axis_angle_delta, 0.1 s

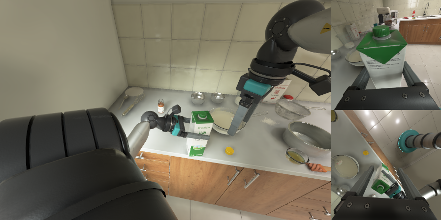R 373 155 1213, 0 1 -100, -100 -8 0, 70. L 394 270 1072, 81 -50 -30, -53 -85 0, 67. Camera 60 71 1462, 45 64 -62, 82 -57 0

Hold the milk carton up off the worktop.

right position: -0.1 0.0 0.0
left position: -0.4 -4.9 0.1; rotation: 0.00 0.00 -1.00 7.5; gripper: 5.6
